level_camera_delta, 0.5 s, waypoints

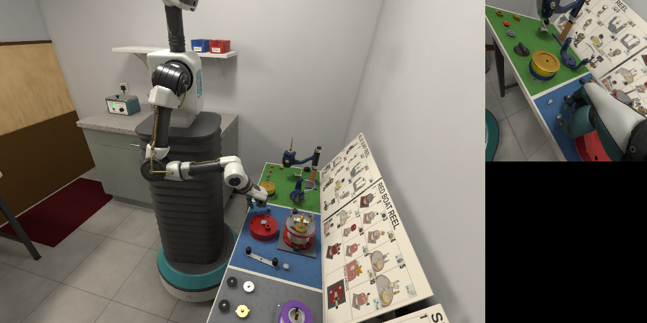R 75 675 765, -1 100 6, 97 0 24, 8, tips 15 30 124, 16 64 125, 6 43 74, -10 40 66, -21 39 60. Base. Camera 712, 1 51 86, 100 -2 0

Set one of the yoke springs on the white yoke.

R500518500500499499501t500500500i500500500m500500500r500500500l500500500 B500500500
